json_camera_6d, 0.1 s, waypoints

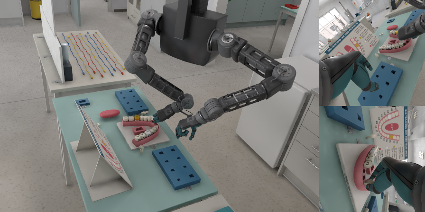R -19 85 1708, -54 32 78, -70 34 -63, 6, tips 17 31 124, 16 59 126, 7 45 66, -10 42 59. L 122 151 1440, -10 83 55, 99 13 -2, 29, tips 15 -16 125, 15 -76 126, 7 -44 75, -10 -40 66. Base. Camera 1082, 9 -83 -55
{"right": {"position": [-0.019, 0.085, 1.708], "rotation": [0.463, 0.886, -0.040, -0.700, 0.337, -0.630], "gripper": 0.006, "thumb": [0.017, 0.031, 0.124], "index": [0.016, 0.059, 0.126], "middle": [0.007, 0.045, 0.066], "ring": [-0.010, 0.042, 0.059]}, "left": {"position": [0.122, 0.151, 1.440], "rotation": [0.083, -0.542, 0.836, 0.992, 0.128, -0.016], "gripper": 0.029, "thumb": [0.015, -0.016, 0.125], "index": [0.015, -0.076, 0.126], "middle": [0.007, -0.044, 0.075], "ring": [-0.010, -0.040, 0.066]}, "base": [0.000, 0.000, 0.000]}

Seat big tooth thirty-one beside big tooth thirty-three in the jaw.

{"right": {"position": [-0.020, 0.093, 1.714], "rotation": [0.471, 0.881, -0.042, -0.700, 0.344, -0.625], "gripper": 0.000, "thumb": [0.017, 0.036, 0.123], "index": [0.016, 0.054, 0.125], "middle": [0.007, 0.045, 0.066], "ring": [-0.010, 0.042, 0.059]}, "left": {"position": [0.121, 0.151, 1.441], "rotation": [0.091, -0.544, 0.834, 0.991, 0.133, -0.021], "gripper": 0.030, "thumb": [0.015, -0.015, 0.124], "index": [0.015, -0.076, 0.126], "middle": [0.007, -0.044, 0.075], "ring": [-0.010, -0.040, 0.065]}, "base": [0.000, 0.000, 0.000]}
